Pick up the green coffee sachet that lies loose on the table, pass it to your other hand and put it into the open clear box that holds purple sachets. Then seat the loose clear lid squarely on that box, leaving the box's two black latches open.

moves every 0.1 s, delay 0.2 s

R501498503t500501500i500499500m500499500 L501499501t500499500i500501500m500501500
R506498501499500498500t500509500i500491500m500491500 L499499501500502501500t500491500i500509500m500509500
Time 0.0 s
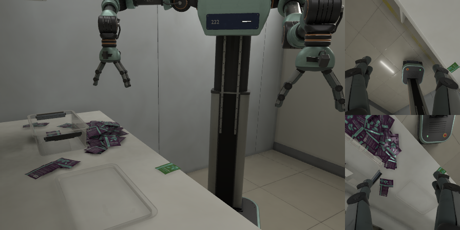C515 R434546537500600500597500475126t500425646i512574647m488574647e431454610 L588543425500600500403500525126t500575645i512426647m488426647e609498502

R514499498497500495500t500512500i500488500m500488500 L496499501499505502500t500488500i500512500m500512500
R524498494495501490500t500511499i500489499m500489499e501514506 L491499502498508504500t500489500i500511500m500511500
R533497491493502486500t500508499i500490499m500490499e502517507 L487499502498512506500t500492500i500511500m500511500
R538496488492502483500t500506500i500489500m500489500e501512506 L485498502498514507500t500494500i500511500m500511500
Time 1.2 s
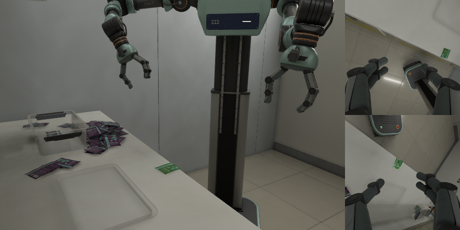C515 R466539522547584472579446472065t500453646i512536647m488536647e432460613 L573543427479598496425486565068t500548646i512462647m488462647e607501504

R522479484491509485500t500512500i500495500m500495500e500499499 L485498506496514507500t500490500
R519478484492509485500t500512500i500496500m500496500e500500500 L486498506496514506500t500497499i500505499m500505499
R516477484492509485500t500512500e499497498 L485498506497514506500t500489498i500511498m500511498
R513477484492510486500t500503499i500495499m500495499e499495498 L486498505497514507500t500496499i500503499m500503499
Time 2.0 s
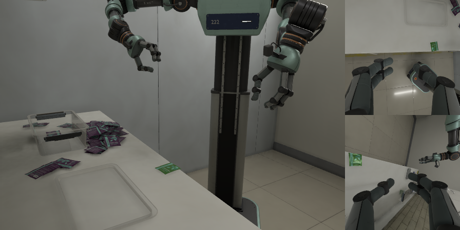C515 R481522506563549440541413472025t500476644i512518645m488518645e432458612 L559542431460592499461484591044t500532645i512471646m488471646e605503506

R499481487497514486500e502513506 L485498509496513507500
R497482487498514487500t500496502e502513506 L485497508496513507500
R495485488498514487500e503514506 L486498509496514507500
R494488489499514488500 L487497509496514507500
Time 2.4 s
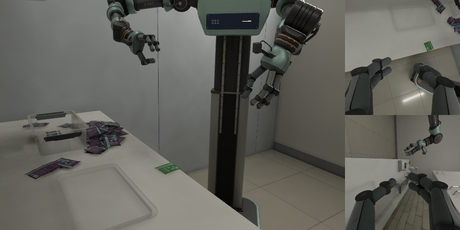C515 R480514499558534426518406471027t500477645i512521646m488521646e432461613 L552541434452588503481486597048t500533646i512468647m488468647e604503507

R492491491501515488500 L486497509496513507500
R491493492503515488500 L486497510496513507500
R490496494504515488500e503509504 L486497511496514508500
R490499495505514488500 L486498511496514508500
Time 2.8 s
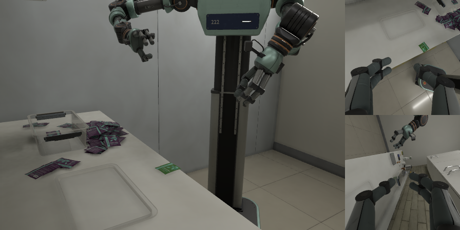C515 R477510493547525415494405469029t500476646i512522646m488522646e434467616 L545540437444583509502491600048t500533646i512468647m488468647e603503508

R490503497506514488500 L486497510496514508500
R492505499507514489500 L487497511496513507500
R493507501509513489500 L487496511495513507500
R495510504510512489500 L487496513495513508500
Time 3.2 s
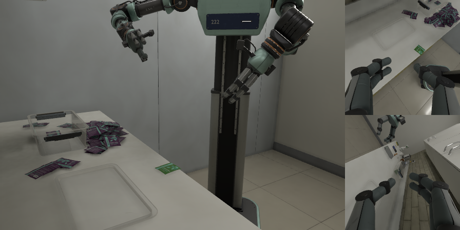C515 R472511490533525409471411465029t500476646i512522646m488522646e435471618 L538539442438577516523498597048t500533646i512468647m488468647e601502508

R497513506511510489500e503508503 L487496513495513508500
R500515508512509488500e503510503 L489497512496511507500
R503516509513508488500e504509503 L491497509497510506500
R506517512514507488500e502508501 L494497507498507504500
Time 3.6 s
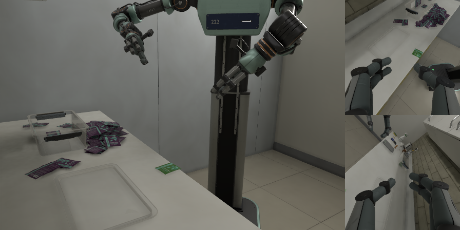C515 R469516491523534409451423459029t500476646i512522646m488522646e436475619 L532538447434571523540508591048t500533646i512468647m488468647e599502508

R510517514514506488500 L496497506498505503500
R514516516514504489500 L498498504499503502500
R517516517515502488500
R520514518515500488500
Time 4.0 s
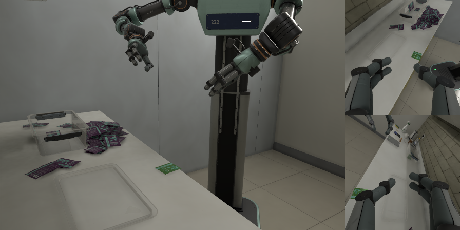C515 R472524495521548415435442451029t500476646i512522646m488522646e438479620 L529538449432568527548513587048t500533646i512468647m488468647e598501508

R523513520515499488500
R522510519513499489500
R520507517511498490500
R516504513508498493500 L502499502
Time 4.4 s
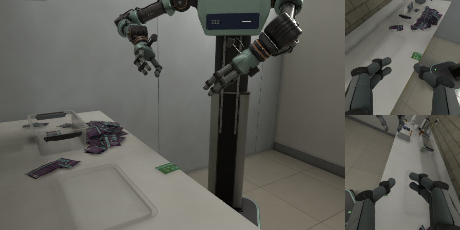C515 R480531503530560426426466442029t500476646i512522646m488522646e439482621 L529538449432568527548513586048t500533646i512468647m488468647e598501508

R512501510506499495500
R507500506503499497500
hold
R501499502500500500500
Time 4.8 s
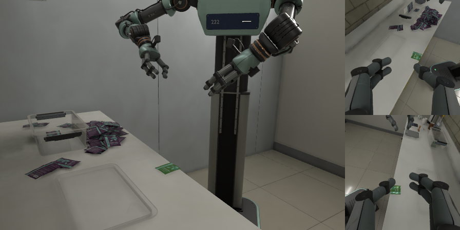C515 R486533507538564433425480438029t500476646i512522646m488522646e440485622 L529538450432568527548513587048t500533646i512468647m488468647e598501508

hold
hold
hold
hold
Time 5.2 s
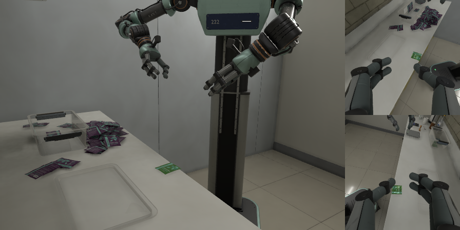C515 R486533508539564434425480437029t500476646i512522646m488522646e440484622 L529538450432568527548513587048t500533646i512468647m488468647e598501508

hold
R501498502 L503498502
R502497502
hold
R501498502
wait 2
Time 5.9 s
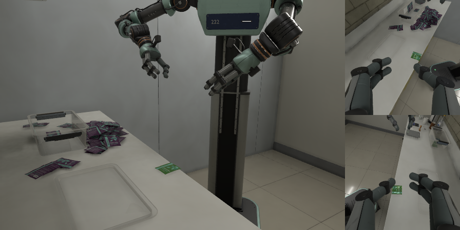C515 R487533508538564434425480437029t500476646i512522646m488522646e440483622 L530537450432568527548513587048t500533646i512468647m488468647e598502508

R501501502e501506499 L501501501
R501505502e502510500 L501505501e500505499
R501510501e501514500 L502509501e500510499
R501513501e500517500 L502513501e500514499
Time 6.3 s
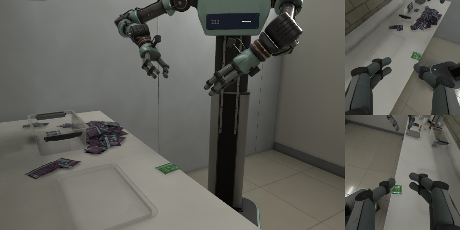C515 R487533508538564434425480437029t500476646i512522646m488522646e440483621 L529538450432568527548513587048t500533646i512468647m488468647e598502508

R501517501e501522500 L501518501e500517499
R501521501e504529501 L501522501e500519499
R501525501e507536503 L501525501e500520499
R501524502e506533502 L502524501e500521499
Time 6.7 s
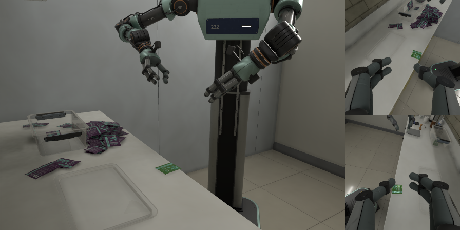C515 R487540508538564434425480437029t500476646i512522646m488522646e440490622 L530544450432568527548513587048t500533646i512468647m488468647e598508508

R502521502e502526501 L502521501e500520499
R502520502e502525500 L502521501e500520499
R501519501e501523500 L501519501e500520499
R500519501e501523499 L501519501e500519499
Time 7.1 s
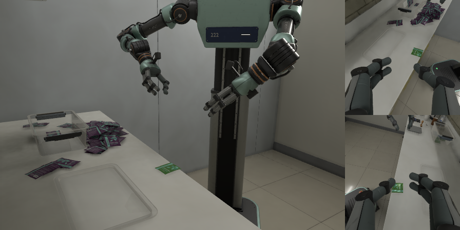C515 R487550508538564434425480437029t500476646i512522646m488522646e442502622 L530554450432568527548513587048t500533646i512468647m488468647e598517508

R501519501e500522499 L501519501e500519499
R501520501e501523500 L501520501e500520499
R501520501e501524500 L501520501e500520499
R501520501e501523500 L501520501e500520499
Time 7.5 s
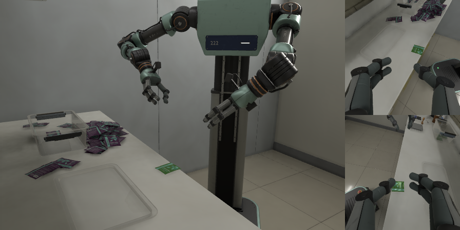C515 R487559508538564434425480437029t500476646i512522646m488522646e442511622 L530563450432568527548513587048t500533646i512468647m488468647e598526508

R501520502e501524500 L501521501e500520499
R501520502e501523500 L502520501e500520499
R501519501e501522500 L502519501e500520499
R501519501e501523500 L501520501e500520499
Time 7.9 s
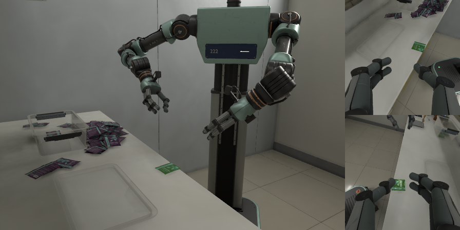C515 R487568508538564434425480437029t500476646i512522646m488522646e442520622 L529572450432568527548513587048t500533646i512468647m488468647e598535508

R501519501e500522500 L501520501e500520499
R501520501e501524500 L501520501e500520499
R501520502e501524500 L501520501e500520499
R501521502e502526501 L501521501e500520499
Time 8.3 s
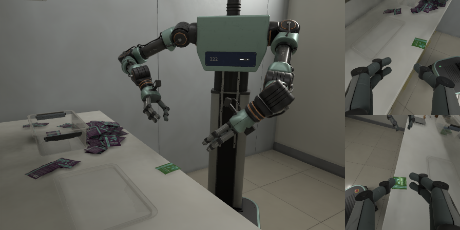C515 R487577508538564434425480437029t500476646i512522646m488522646e442529622 L530581450432568527548513587048t500533646i512468647m488468647e598544508

R501518501e500521499 L501518501e500519499
R501519501e500522499 L501519501e500520499
R501520501e500522499 L501520501e500521499
R501521501e501523500 L502521501e500521499
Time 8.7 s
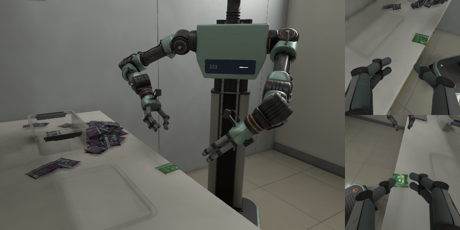C515 R487586508538564434425480437029t500476646i512522646m488522646e442538623 L530590450432568527548513587048t500533646i512468647m488468647e598552508

R501521501e501525500 L502521501e500521499
R501521501e502525500 L501522501e500521499
R501519501e499521499 L501520501e500521499
R501516502e494512497 L501516501e500521499
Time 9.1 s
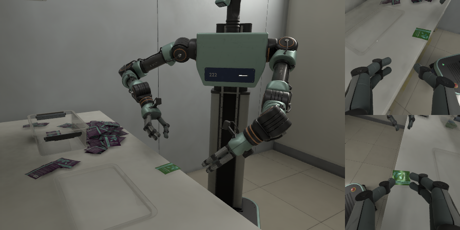C515 R487595508539564434425480437029t500476646i512522646m488522646e442547622 L530599450432568527548513587048t500533646i512468647m488468647e598562508

R501511502e494506497 L501511501e500516499
R500507501e497506498 L501507501e500509499
hold
R501500502
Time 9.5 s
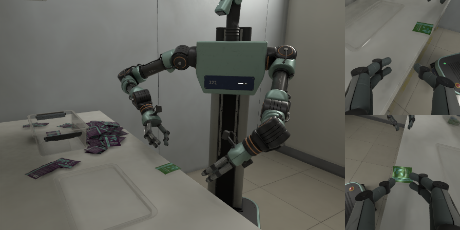C515 R487602508538564434425480437029t500476646i512522646m488522646e440552622 L530607450432568527548513587048t500533646i512468647m488468647e598571508

hold
hold
hold
R502503496
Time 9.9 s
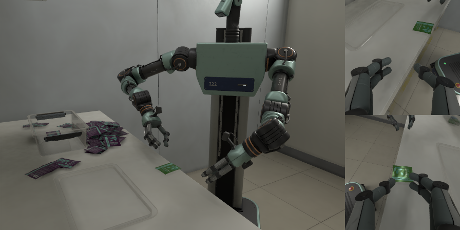C515 R487603508538564434425480437029t500476646i512522646m488522646e440553621 L530607450432568527548513587048t500533646i512468647m488468647e598572508

R505506490
R508508484
R510510482
R511514479
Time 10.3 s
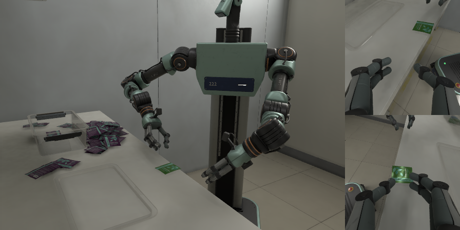C515 R487605506538564434425480437029t500476646i512522646m488522646e446565622 L530607450432568527548513587048t500533646i512468647m488468647e598572508

R511516478
R510517480
R508516487
R505514494
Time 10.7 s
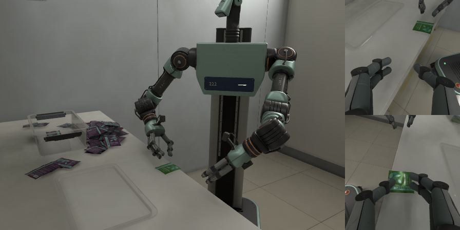C515 R491610497539564434425480437029t500476646i512522646m488522646e467590614 L530607450432568527548513587048t500533646i512468647m488468647e598572508

R502511499
R500509500
R500505500
R500502501
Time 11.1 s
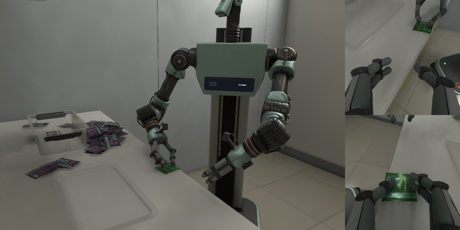C515 R493617493539564434425480437029t500476646i512522646m488522646e477596610 L530607450432568527548513587048t500533646i512468647m488468647e598572508

R501501501
hold
Rt500499500
hold
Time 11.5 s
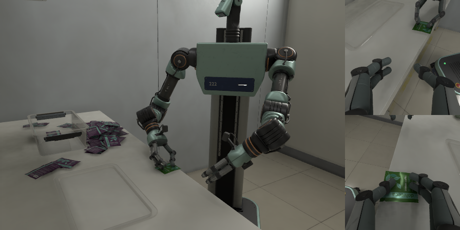C515 R493618493539564434425480437028t500477646i512522646m488522646e478597610 L530607450432568527548513587048t500533646i512468647m488468647e598572508

hold
Rt500498500
hold
hold
hold
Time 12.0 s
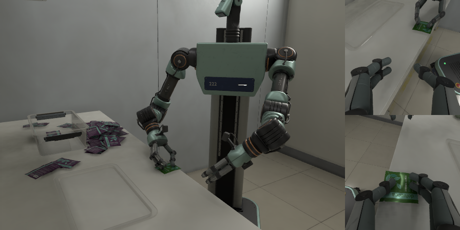C515 R493618493539564434425480437028t500477645i512522646m488522646e478597610 L530607450432568527548513587048t500533646i512468647m488468647e598571508

Rt500498501
hold
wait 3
R500501501
R500502500
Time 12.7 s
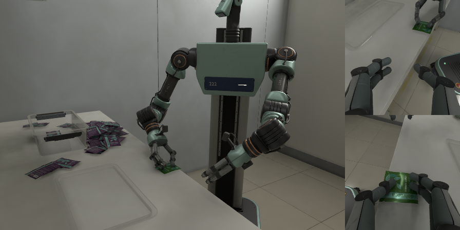C515 R493618493539564434425480437029t500476645i512522646m488522646e478597610 L530607450432568527548513587048t500533646i512468647m488468647e598572508

R503502495501498500500
R505501487501496500500t500497501
R508501477500493500500
R510501471500491501500
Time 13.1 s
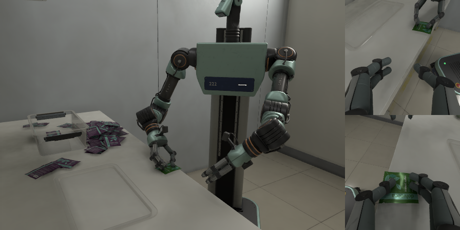C515 R494618492540564435426481436029t500477645i512522646m488522646e478597608 L530607450432568527548513587048t500533646i512468647m488468647e598571508

R512501468500490501500
R513501467500490501500
R513501467500491500500
R512501467500491500500
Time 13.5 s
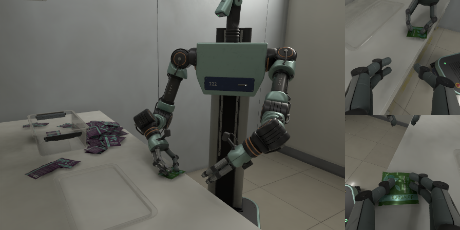C515 R498618480548564440435481427030t500476645i512522646m488522646e485600592 L530607450432568527548513587048t500533646i512468647m488468647e598571508

R512501467500490501500
R512501468500490501500
R511501473500492501500t500499501
R509501479499494500500
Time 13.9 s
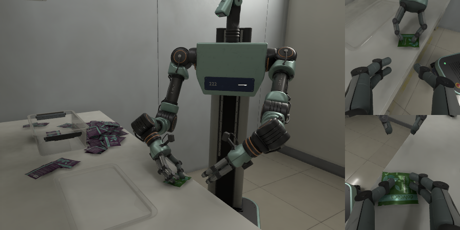C515 R503618466556564448446481418030t500475646i512522646m488522646e491599574 L530607450432568527548513587048t500533646i512468647m488468647e598572508

R507501484499495500500
R504500489500497501500
R501495494500499501500
R499488498
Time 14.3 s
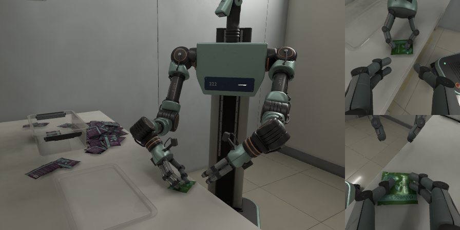C515 R506618458561564453453481414030t500475646i512522646m488522646e493594561 L530607450432568527548513587048t500533646i512468647m488468647e598572508

R495478500500500499500t500501499
R490470502500501498500
R480464505501502496500
R472461510500503494500
